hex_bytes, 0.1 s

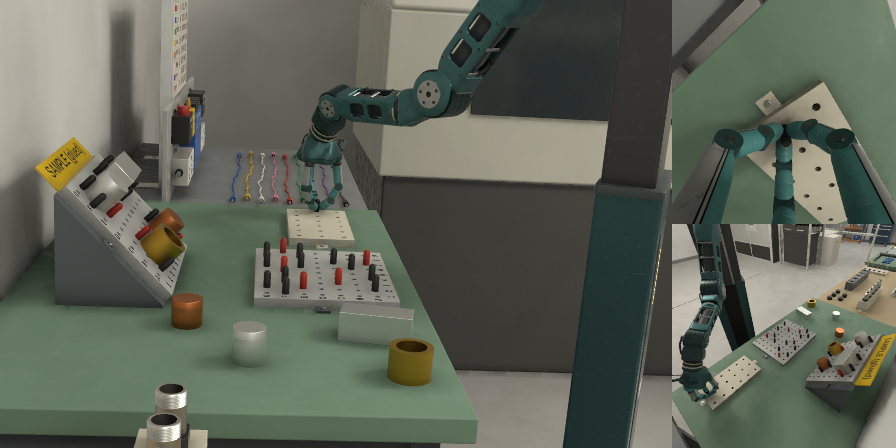R -15 462 2035, 0 100 0, 47 0 -88, 6, tips 0 -10 152, 11 6 151, -10 6 152. Base. Camera 499, 1 24 97, 100 -6 0

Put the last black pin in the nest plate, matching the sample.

8028067B2800800800FFF800800800800800800800800800800800800
